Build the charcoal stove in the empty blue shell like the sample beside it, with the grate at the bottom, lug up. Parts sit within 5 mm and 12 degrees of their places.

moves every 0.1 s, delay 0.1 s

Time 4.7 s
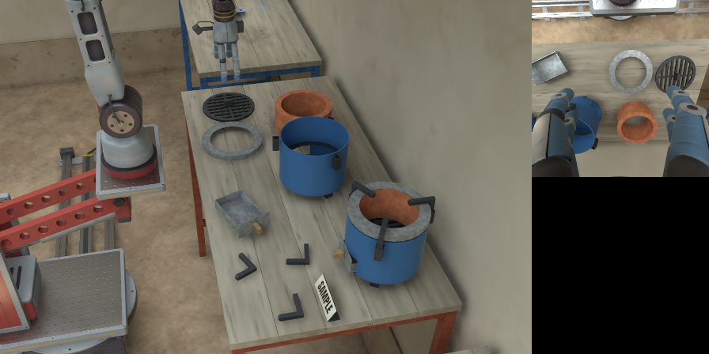C539 R467725655500600500482500598126t518426647i518574647m482574647r482426647e374651643

hold
B500495500
B500484500
B500468500
B500454500
B500444500
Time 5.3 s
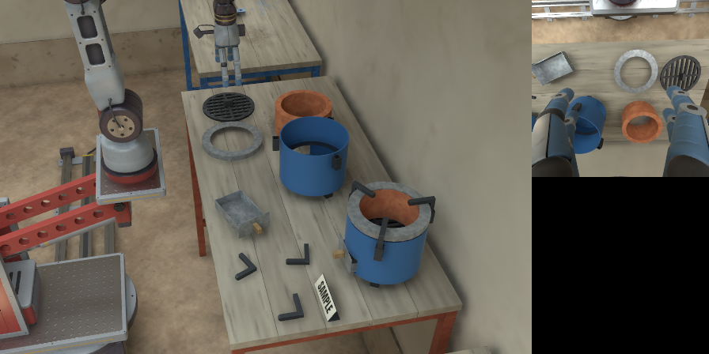C539 R468725650500600500482500598126t518426647i518574647m482574647r482426647e376651637

B500440500
B500442500
B500450499
B500462499
B500478500
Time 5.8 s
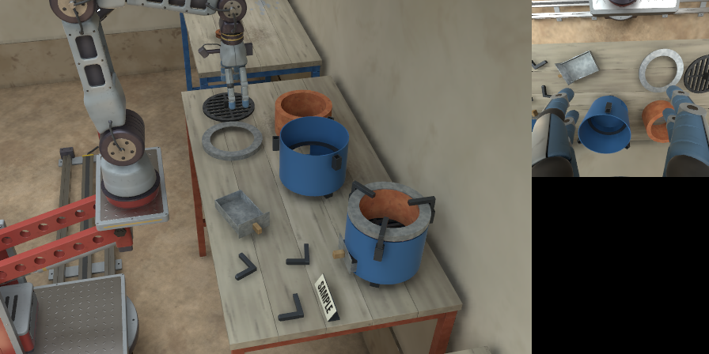C539 R473725621500600500482500598126t518426647i518574647m482574647r482426647e381651609

hold
hold
hold
hold
hold
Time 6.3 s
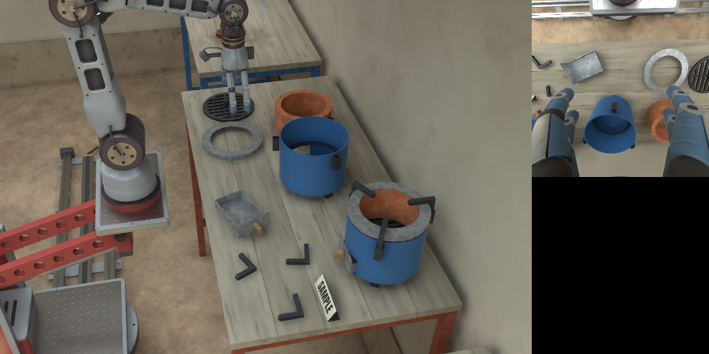C539 R474725616500600500482500598126t518426647i518574647m482574647r482426647e382651603

R500503505t500501500i500499500m500499500r500501500
R499506511t500504501i500495502m500495502r500505502
R498510519t500516505i500477506m500477506r500523506
R498514525t500502500i500498500m500498500r500502500
R498518531t500500498i500502497m500502497r500498497
R497521536500499500500i500507496m500507496r500493496
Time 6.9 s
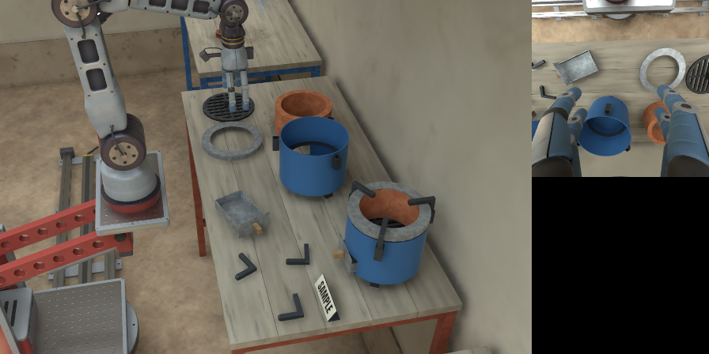C539 R474729623500600500482500598108t518436650i518561651m482561651r482439651e384650603

R496522539t500502499i500501498m500501498r500499498
R496522541501499500500t500505499i500497499m500497499r500503499
R497523541t500506500i500496500m500496500r500504500
R497523541i500496500m500496500r500505500
R497523541t500502500i500495500m500495500r500505500
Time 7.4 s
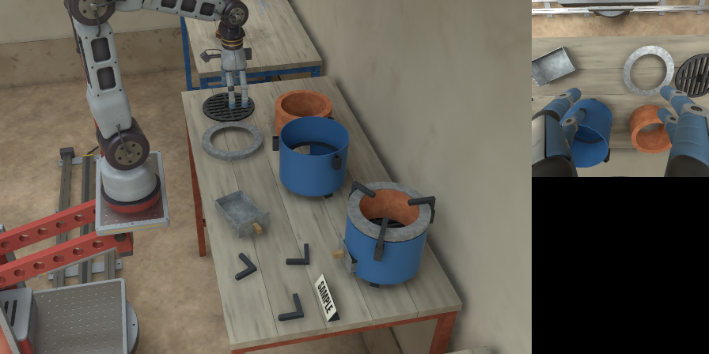C539 R472740643500600499480500598110t518437647i518564647m482564647r482436647e392650604

R496523540t500503500r500505500
R496523540501499500500t500502500i500495500m500495500r500505500
R496523540t500503500i500495500m500495500r500505500
R497522541i500495500m500495500r500505500
R497523541t500504500i500495500m500495500r500505500
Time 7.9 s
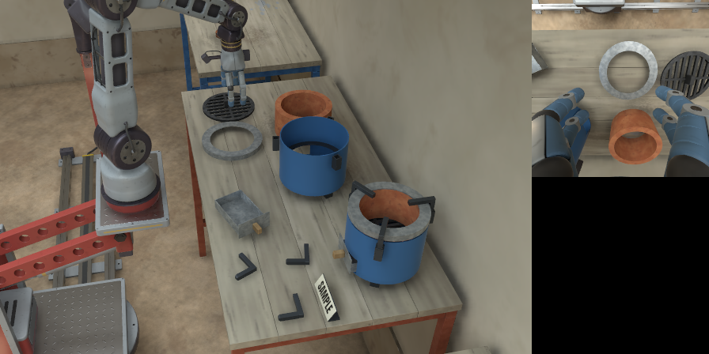C539 R471751661500600500480500598100t518441647i518558647m482558647r482443647e403650611

R497523541501499500500t500506500i500495500m500495500r500505500
R496523540t500504500i500495500m500495500r500505500
R496522540t500506500i500495500m500495500r500505500
R497523540t500503500i500495500m500495500r500505500
R497523541500499500500t500506500i500495500m500495500r500505500
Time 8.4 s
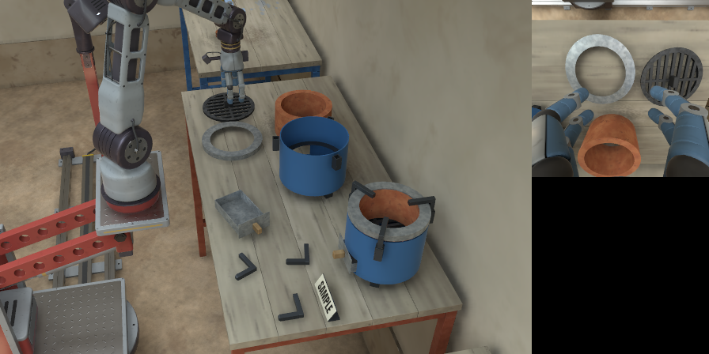C539 R469763684500600500479500598085t518449647i518550647m482550647r482451647e413653625

R497523541t500503500i500495500m500495500r500505500
R496523540t500506500i500495500m500495500r500505500
R496523539t500503500i500495500m500495500r500505500
R496522539501499500500t500506500i500495500m500495500r500505500
R497521537t500504500i500495500m500495500r500505500
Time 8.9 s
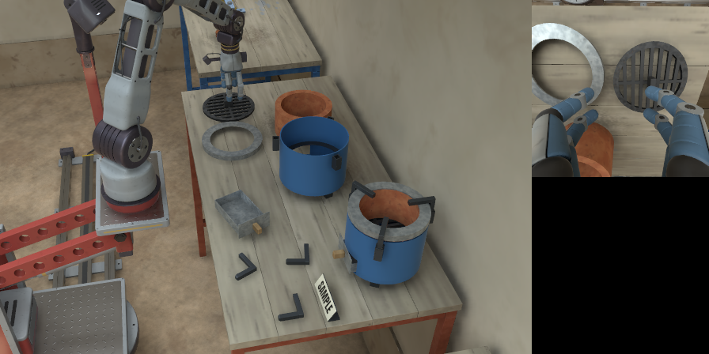C539 R468774703500600499478501598071t518456647i518543647m482543647r482457647e422660642

R498518532t500505500i500495500m500495500r500505500
R498515527t500505500i500495500m500495500r500505500
R498511519t500505500i500495500m500495500r500505500
R499508513t500505500i500496500m500496500
R500503506t500508499i500489498m500489498r500511498
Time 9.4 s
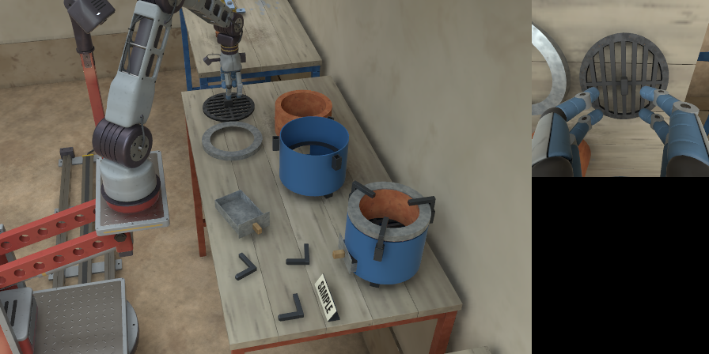C539 R466784720500600500477500597055t518464647i518535647m482535647r482465647e426668655

R500501502t500501500i500499500m500499500r500501500
Rt500499500
R500500500t500501500i500500501m500500501r500500501
Rt500506499i500492499m500492499r500508499
Rt500501500i500499500m500499500r500501500
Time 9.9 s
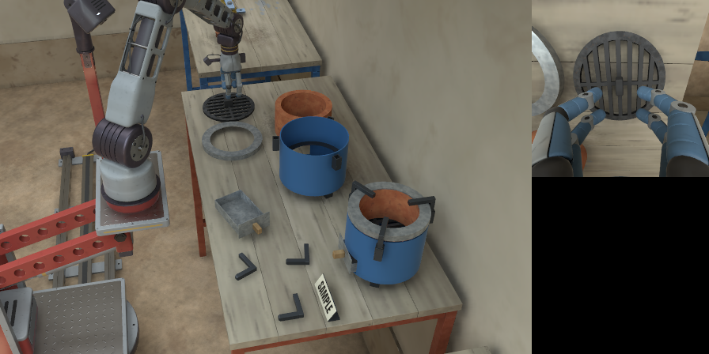C539 R466785722500600500477500597047t518468647i518531647m482531647r482469647e426668656

Rt500500501i500501500m500501500
Rt500499501
hold
hold
hold
R501505500t500501499
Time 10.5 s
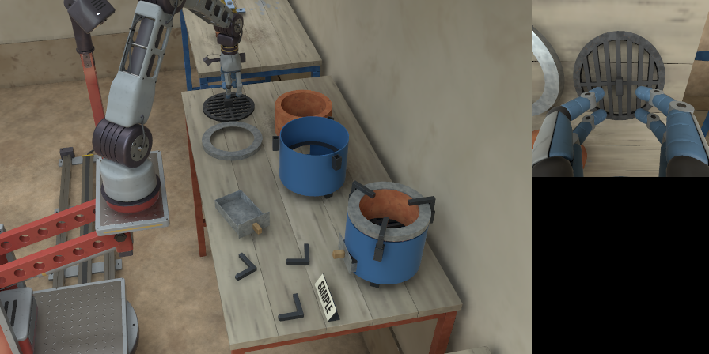C539 R466785722500600500477500597043t518470647i518529646m482529646r482470646e426668656

R502511499t500507498i500492498m500492498r500509498
R503517498t500502500i500499500m500499500r500501500
R503520498t500503501i500497501m500497501r500503501
R502520499t500503501i500497501m500497501r500503501
R500516500t500505500
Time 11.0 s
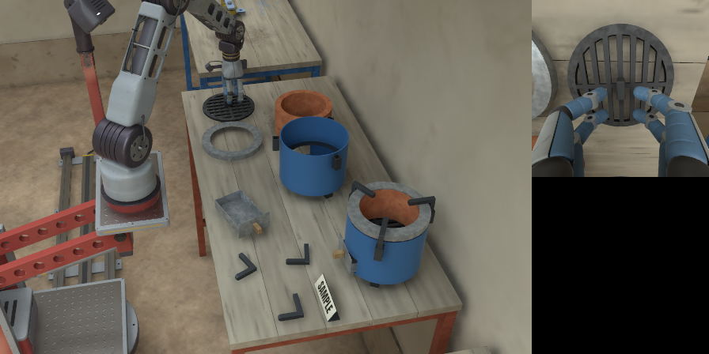C539 R468792721500600500477500597035t518474647i518526646m482526646r482474647e428671659

R500512500t500505499i500494499m500494499r500506499
R500509500t500512496i500483494m500483494r500518494
R500505500t500501500i500499500m500499500r500501500
Rt500496502
Rt500494502i500507503
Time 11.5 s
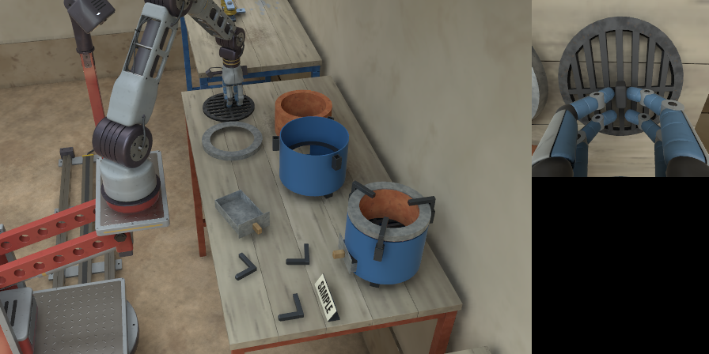C539 R468797721500600500477500597018t518483645i518517645m482516645r482484645e430673661

Rt500503500i500499501m500498501r500502501
Ri500496501
Rt500505500i500495500r500505500
Rt500504500i500495500m500495500r500505500
Rt500504500i500494499r500505500
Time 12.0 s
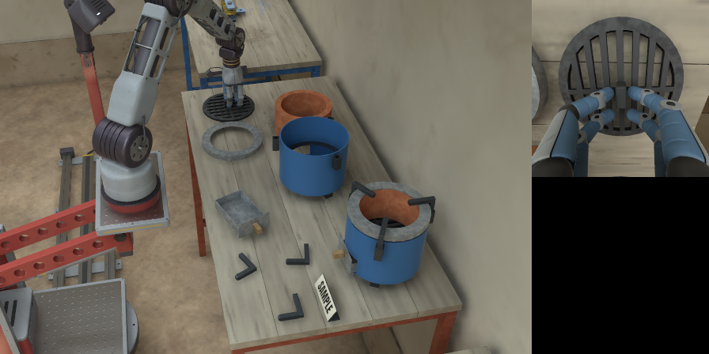C539 R468797721500600500477500597017t518484646i518518647m482517646r482484647e430673661

Rt500505500i500494500m500495500r500505500
Rt500504500i500499500m500495500r500505500
R500500500t500499500m500495500r500505500
Ri500500499m500495500r500505500
Rm500495500r500505500
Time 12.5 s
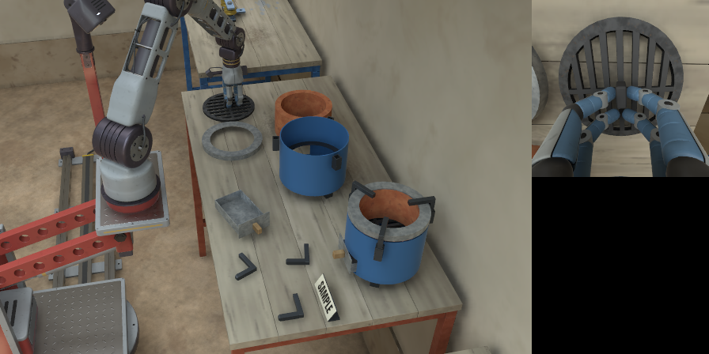C539 R468797721500600500477500597012t518487647i518516647m482509647r482492647e430673661

Rt500501500i500498499m500497500r500502500
Rt500513495i500480492m500484492r500517491
Rt500524487i500465480m500469479r500532478
Rt500531480i500456469m500460467r500541466
hold
Rm500461469r500540468
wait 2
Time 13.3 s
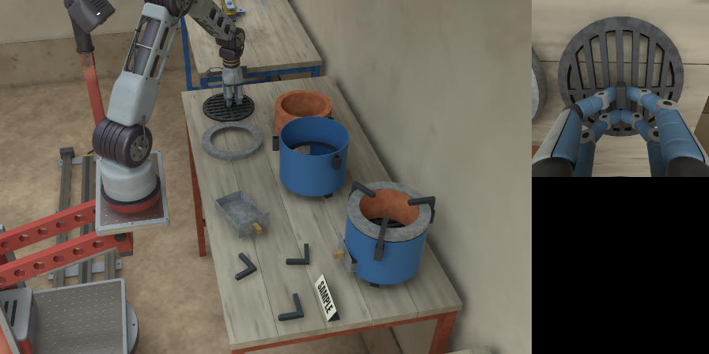C539 R468797721500600500477500597007t518490645i518513646m482505645r482496645e430673661

hold
hold
R500498501
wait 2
R500489500
R500478500
R502463498500501500500
R504450494500502500500
R509442486500505500500
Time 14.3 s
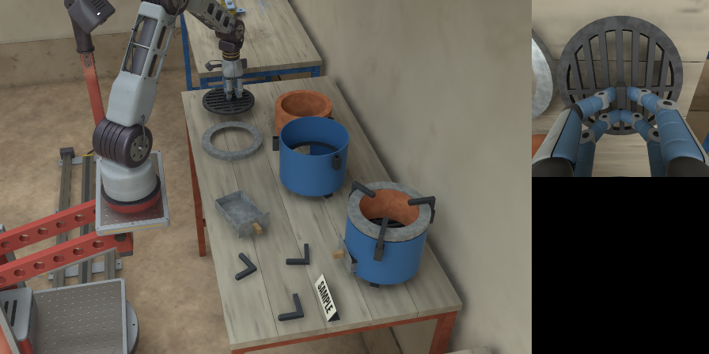C539 R468788721500600500478500598007t518490645i518513646m482505645r482496645e428670658

R513442478500507500500
R520449468500510501500
R524457460500513501500
R529469453499516501500
R530477449499517500500
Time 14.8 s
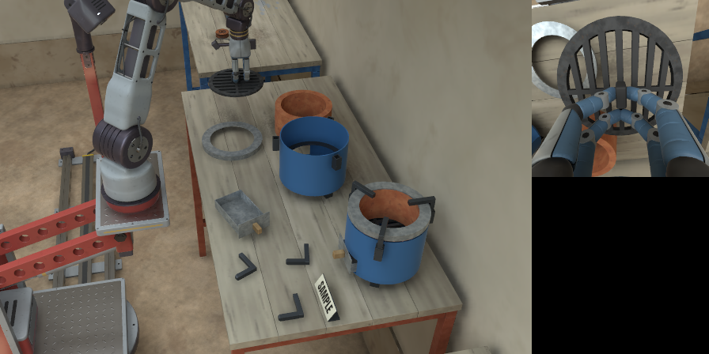C539 R477763706500600501495499600007t518490645i518513646m482505645r482496645e423660642

R532482447500518500500
R531483447500518500500
R532484447499518501500
R531483447499517501500
R532483447500517500500
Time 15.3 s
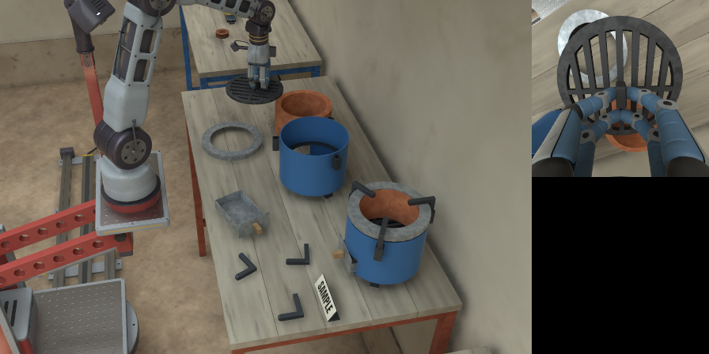C539 R493755679500600500526500597007t518490645i518513646m482505645r482496645e423656628

R532483447500517500500
R532484447500518500500
R532483447499518500500
R532482447499518500500
R532483447500517500500
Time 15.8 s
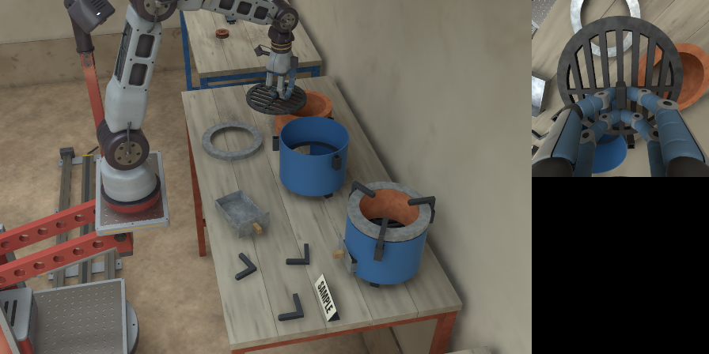C539 R509748651500600500554500584007t518490645i518513646m482505645r482496645e425655619

R531483446500517500500
R531484446500517500500
R532487447500518500500
R531492449500517500500
R526502457500515500500
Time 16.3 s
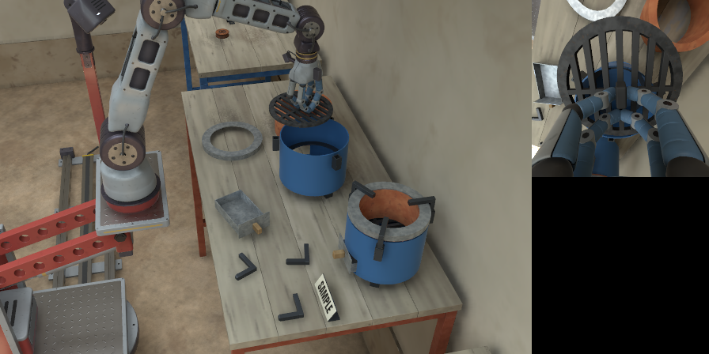C539 R525741624500600500578500563007t518490645i518513646m482505645r482496645e433657612

R520510466500511500500t500529482i500456468
R512515480500507500500
R505515490
R501508498500501500500
hold
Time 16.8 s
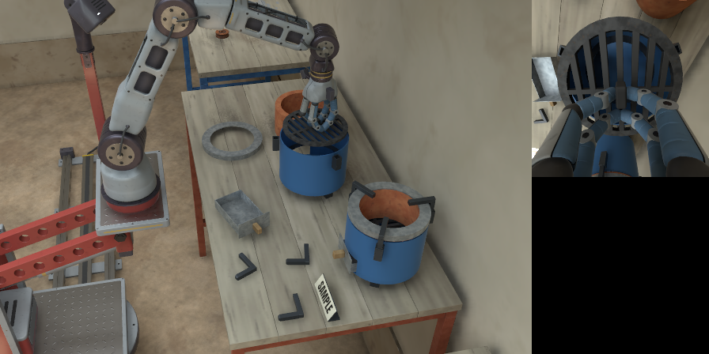C539 R532748611500600500586500551007t518490645i518513646m482505645r482496645e441661607

hold
hold
hold
R499505501500501500500
R498512501
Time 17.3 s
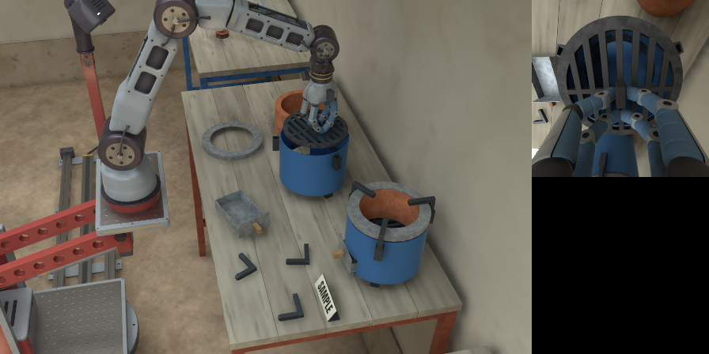C539 R532749611500600500586500551007t518490645i518513646m482505645r482496645e442661608

R498517501501501500500
R498517500501501500500
R500521500
R500527500
R500531500
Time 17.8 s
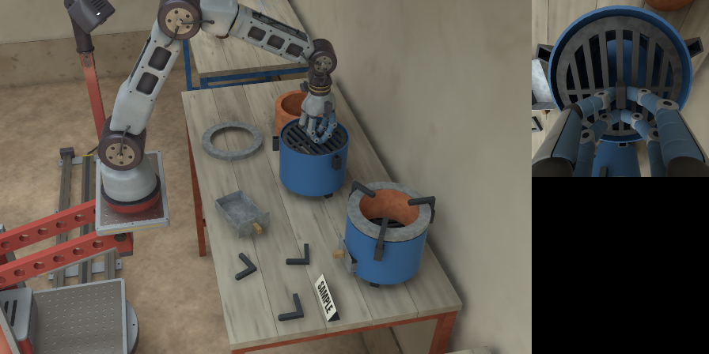C539 R532760612500600500587500549007t518490645i518513646m482505645r482496645e444662608

R499532500
R499527500
R499522500
R500515500
R500510500
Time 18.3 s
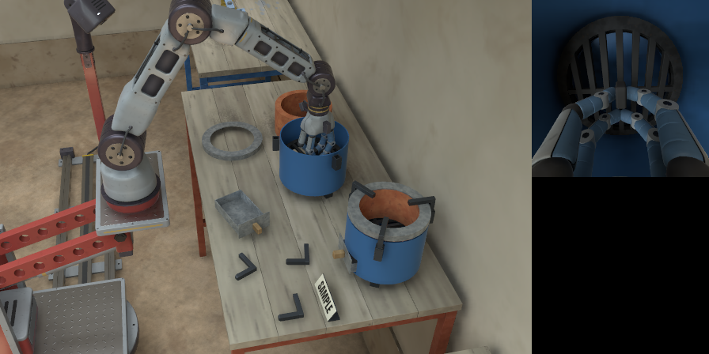C539 R532775612500600500587500549007t518490645i518513646m482505645r482496645e450665608

R500504500
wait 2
R500497500
hold
R500498500
hold
R500500500t500518491i500471484m500474484r500527484
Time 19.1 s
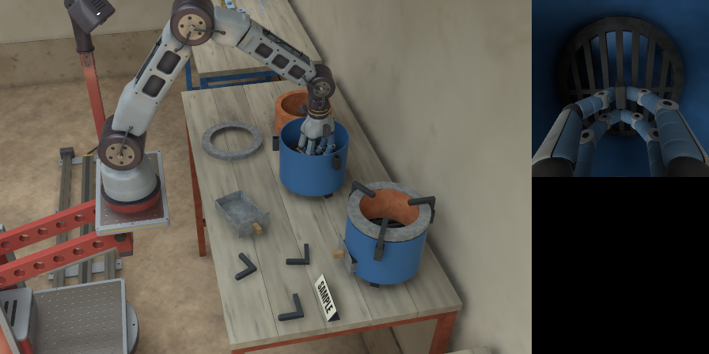C539 R532777612501600500587499549007t518490646i518513646m482505645r482496645e451666608

Rt500503499i500494498m500495498r500505498
R500500500500500500500t500499500i500500501m500501500r500499500
Ri500501500m500501500r500499500
Rt500500499m500501499r500499499
Rt500500499i500500499m500501499r500499499
Rt500497499i500503499m500503499r500497499
Rt500491501i500508500m500511501r500489501
Rt500491501i500509500m500512501r500487501
Rt500495501i500505500m500509501
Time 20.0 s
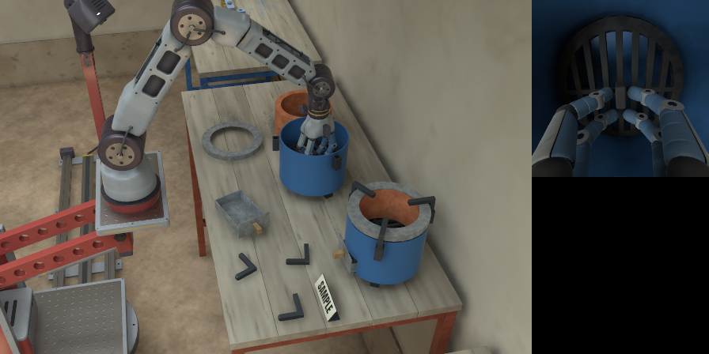C539 R532777612501600500587499549022t518481646i518520646m482514646r482487646e451666608

Rt500499500i500500501
Rt500501500i500498500
Ri500498500
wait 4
R500501500
hold
hold
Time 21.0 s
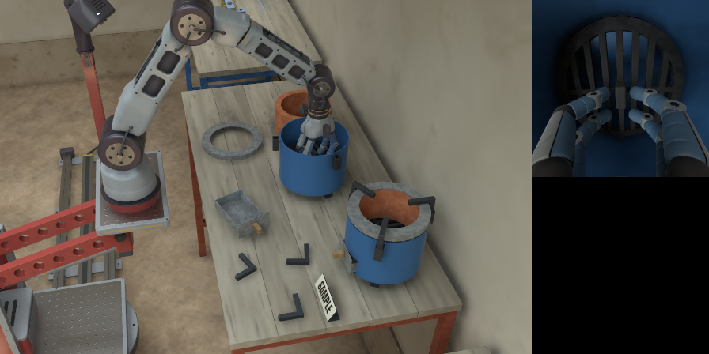C539 R532777612501600500587499549026t518479646i518521647m482520646r482479646e451666608

hold
R500496500
R499491500
R499482500
R500474500
R501465500
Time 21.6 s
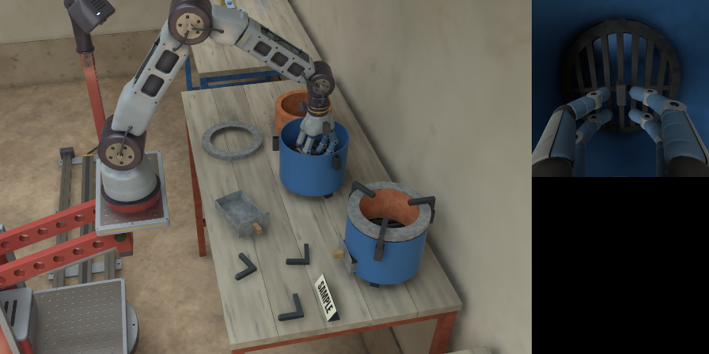C539 R531775612501600500587499549026t518479646i518521647m482520646r482479646e449665608

R500461500
R500460500
R500462501
R500468505
R499475511500499501500t500498500i500502500m500503500r500497500
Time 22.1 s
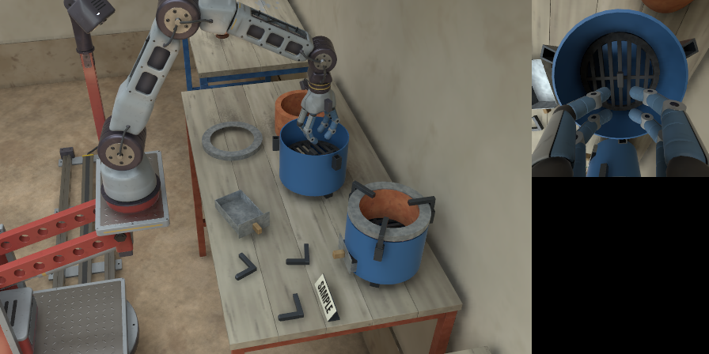C539 R532754612501600500587499549026t518479646i518521647m482520646r482479646e442661608

R499483522500498501500t500497500i500503500
R498489531500497500500t500498500i500502500
R497495538500496500500t500496500i500504500m500504500r500496500
R497500542500495500500t500498500i500502500m500503500r500498500
R497505545500495500500t500495500i500505500m500505500r500495500
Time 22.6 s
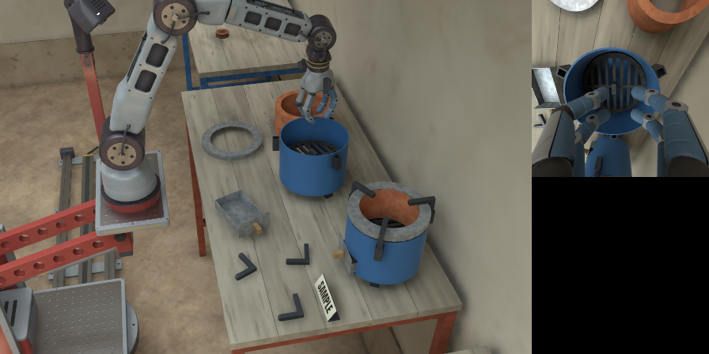C539 R531746624500600500585500553032t518476646i518524647m482524646r482476646e440660612

R496507545500495500500t500498500i500502500m500502500r500498500
R497509544500496500500t500496500i500505500m500505500r500495500
R497509544501496500500t500498500i500502500m500502500r500498500
R497509544501496500500t500495500i500505500m500505500r500495500
R496510544500495500500t500498500i500502500m500502500r500498500
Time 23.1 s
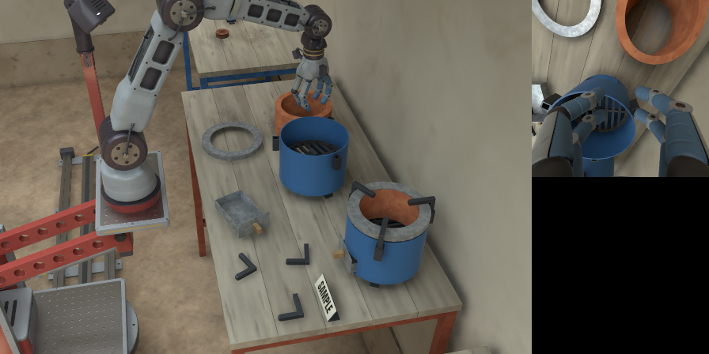C539 R529749644500600499581500559042t518471646i518529647m482529646r482471646e442662620

R496511544500495500500t500496500i500505500m500505500r500495500
R496511543501495500500t500499500i500502500m500502500r500498500
R497513542501496500500t500495500i500505500m500505500r500495500
R497515542500496500500t500498500i500502500m500502500r500498500
R497519539500496500500t500495500i500505500m500505500r500495500
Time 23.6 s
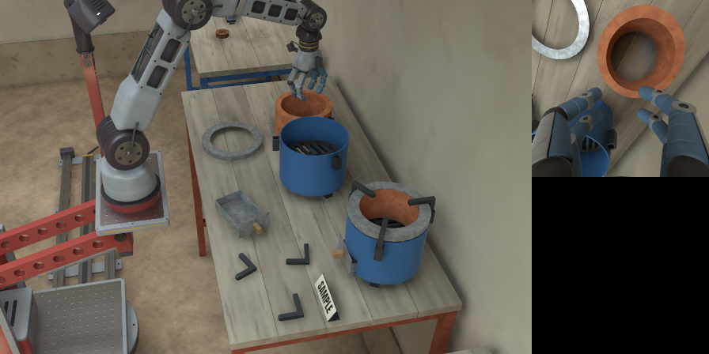C539 R528755669500600500575500566052t518466646i518534647m482534646r482466646e446666630

R497522534501497500500t500499500i500502500m500502500r500498500
R498522525501497500500t500496500i500505500m500505500r500495500
R499522517t500498500i500502500m500502500r500498500
R499518509t500495500i500505500m500505500r500495500
R500514503t500498500i500501500m500501500r500499500
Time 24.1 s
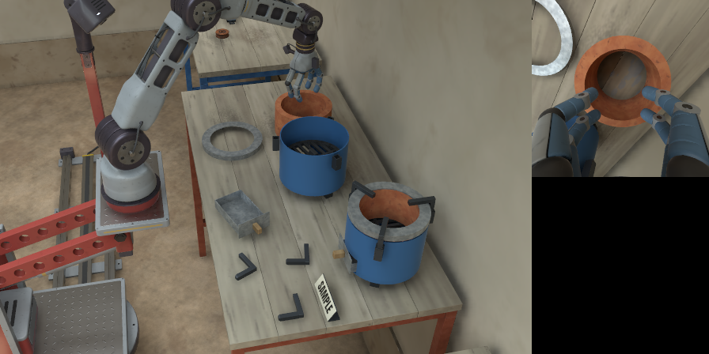C539 R527765684500600500571500570062t518461646i518539647m482539646r482461646e450672639

R500506500t500496500i500504500m500504500r500496500
R500502500t500494500i500507500m500507500r500493500
Rt500491500i500510500m500510500r500490500
Rt500493500
hold
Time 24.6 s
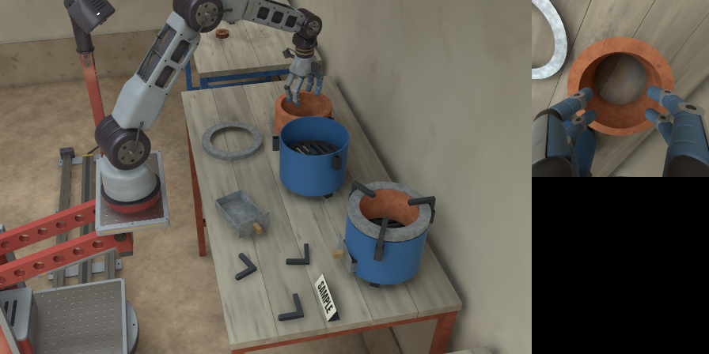C539 R527769685500600500571500570078t518453647i518547647m482547646r482453647e451673640

hold
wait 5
R500508500
R500516499
R501525499
R500529499
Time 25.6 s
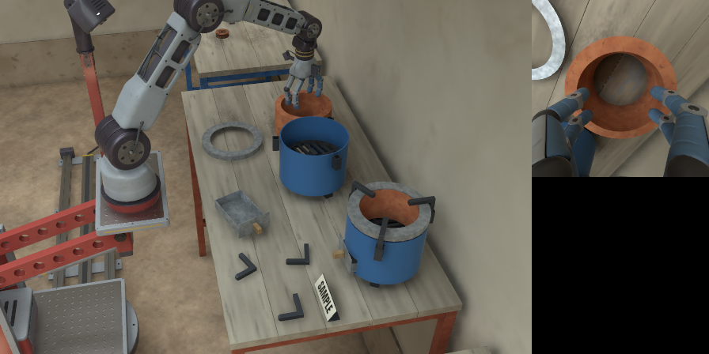C539 R527771685500600500571500570085t518449646i518551647m482551646r482449646e452674640

R500530500
R500527500
R500520500
R500513500
R500507500t500496500i500504500m500504500r500496500
